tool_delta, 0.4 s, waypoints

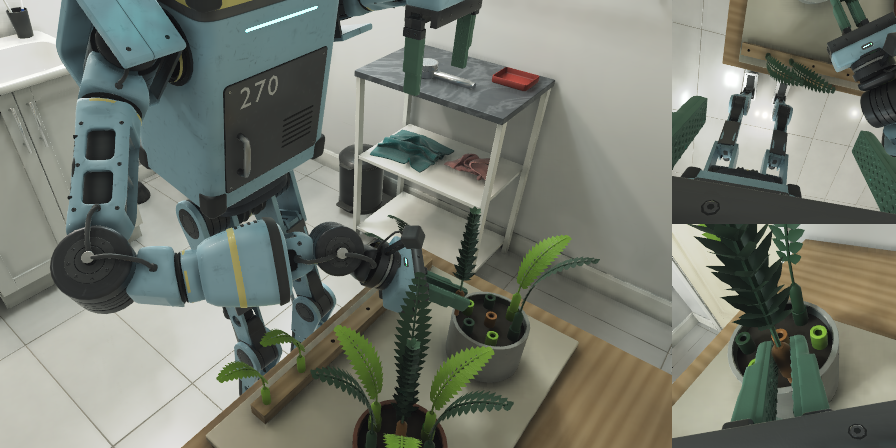R 183 574 550, 89 45 -3, -3 0 -100, 11. L 136 276 685, 0 100 0, -65 0 -76, 110. Base. Camera 730, 0 62 79, 100 0 0

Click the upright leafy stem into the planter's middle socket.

R511492517499500500495 L500500500 B500500500
